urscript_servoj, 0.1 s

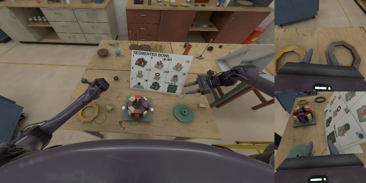R joints 81 74 -101 80 -53 51 -158, 488 -337 130, 11 78 -62, 99 -13 0, 51. L joints 20 42 -41 101 3 -106 -75, 498 354 68, 17 70 -69, 97 -23 0, 51. Torso joints 744. Base. Head 0 56. Camera 127 0 642, 56 0 -83, 0 -100 0
servoj([1.4195, 1.2939, -1.7583, 1.3952, -0.9275, 0.8849, -2.7552]) # right
rq_move(137) # right
servoj([0.3508, 0.7338, -0.7221, 1.7715, 0.0560, -1.8571, -1.3095]) # left
rq_move(137) # left
set_torso([0.744])
set_base([0.000, 0.000, 0.0000])
set_head([0.0001, 0.9769])

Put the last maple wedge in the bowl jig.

servoj([1.4196, 1.3046, -1.7587, 1.4020, -0.9279, 0.8877, -2.7611]) # right
servoj([0.3480, 0.7386, -0.7252, 1.7867, 0.0568, -1.8669, -1.3047]) # left
set_base([-0.013, -0.019, 0.0009])
set_head([-0.0022, 0.9769])
